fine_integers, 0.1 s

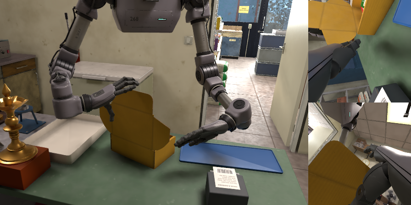R 292 -136 266, -17 83 -54, -5 54 84, 96, tips 15 -37 107, 29 132 105, 5 133 106, -19 133 102, -44 123 85. L 484 116 115, 61 -37 -70, 48 88 -5, 30, tips 56 -104 75, 30 -143 97, 5 -153 102, -20 -144 98, -44 -122 85. Base. Camera 1192 -268 607, -90 25 -35, 25 97 3
29191,-13619,26604,1961,-26422,-14405,9600,1483,-3732,10683,2905,13244,10458,500,13308,10554,-1894,13289,10189,-4445,12281,8469,48376,11612,11485,5582,22975,-3048,2961,5564,-10353,7476,3030,-14332,9695,500,-15295,10166,-2006,-14425,9752,-4422,-12179,8548,0,0,0

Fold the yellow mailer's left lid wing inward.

29217,-13697,26594,1952,-26458,-14290,9600,1492,-3738,10723,2914,13212,10543,500,13335,10562,-1880,13261,10208,-4477,12492,8135,51147,8039,12159,6872,21628,-3608,2972,5639,-10283,7471,3046,-14271,9743,500,-15297,10160,-1989,-14389,9789,-4391,-12141,8589,-17,17,-2
